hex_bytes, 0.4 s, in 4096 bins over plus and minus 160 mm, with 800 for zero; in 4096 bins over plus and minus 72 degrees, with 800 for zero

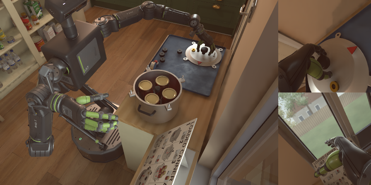R -112 486 357, 92 25 29, 34 -20 -92, 96, tips 15 -12 123, 21 106 124, 4 106 125, -13 107 122, -28 104 102. L 399 865 1069, 0 100 0, -90 0 44, 60, tips 15 -9 124, 23 -84 126, 6 -84 125, -10 -40 66, -22 -39 59. Base. Camera 898, -3 77 64, 100 4 0

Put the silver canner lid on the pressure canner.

80080080080080080000080080080080080080080080080080080080080080080080080080080080080087780479F802800867800800870800800800800800800800800800800
